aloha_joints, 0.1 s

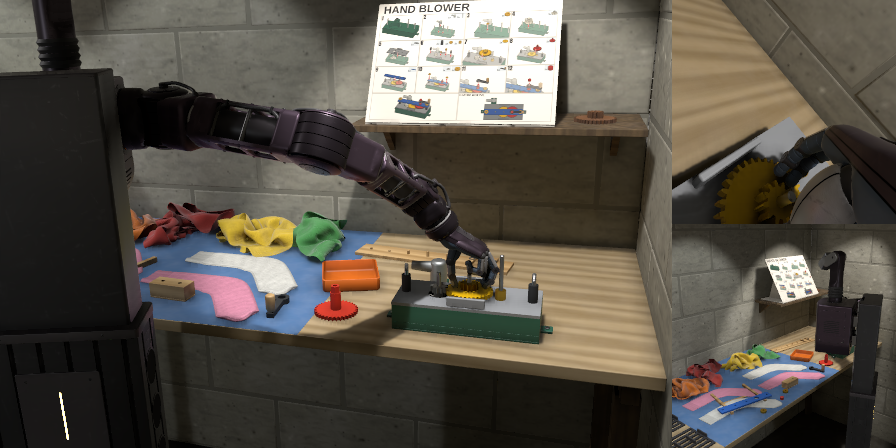R joints 94 125 -123 84 46 -45 83, 68 -700 84, 1 -2 -100, -9 -100 2, 42, tips 13 12 104, 20 67 105, 5 66 105, -8 34 54, -18 33 49. Torso joints 708. Base. Camera -1137 -423 579, 96 -2 -29, -3 -100 -4
[1.639, 2.188, -2.152, 1.470, 0.797, -0.784, 1.456, 0.53, 0.013, 0.012, 0.104, 0.020, 0.067, 0.105, 0.005, 0.066, 0.105, -0.008, 0.034, 0.054, -0.018, 0.033, 0.049, 0.708, 0.000, 0.000, 0.000]

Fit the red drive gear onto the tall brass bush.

[1.623, 2.191, -2.128, 1.477, 0.810, -0.792, 1.444, 0.53, 0.013, 0.012, 0.104, 0.020, 0.067, 0.106, 0.005, 0.066, 0.105, -0.008, 0.034, 0.055, -0.018, 0.033, 0.050, 0.708, 0.000, 0.000, 0.000]
